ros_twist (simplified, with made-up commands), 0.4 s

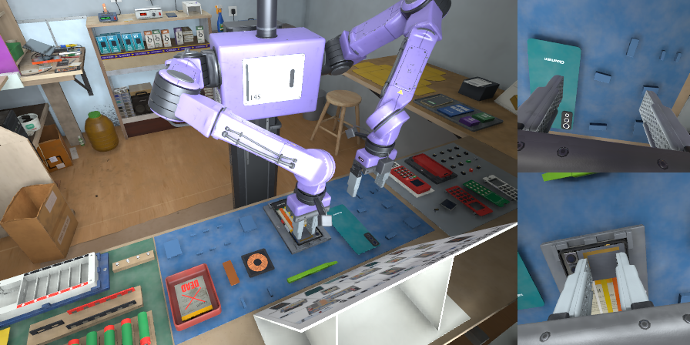R 524 -42 37, 0 0 -100, 13 -99 0, 30. L 467 166 90, 0 0 -100, -12 99 0, 88. Base. Camera 954 -294 618, -75 22 -62, 28 96 0

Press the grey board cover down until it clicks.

right_twist: {linear: {x: 0.003, y: 0.001, z: -0.013}, angular: {x: 0.00, y: 0.00, z: 0.00}}
right_gripper: {position: 0.020}
left_twist: {linear: {x: 0.000, y: 0.000, z: 0.000}, angular: {x: 0.00, y: 0.00, z: 0.00}}
left_gripper: {position: 0.088}
cmd_vel: {linear: {x: 0.000, y: 0.000}, angular: {z: 0.000}}
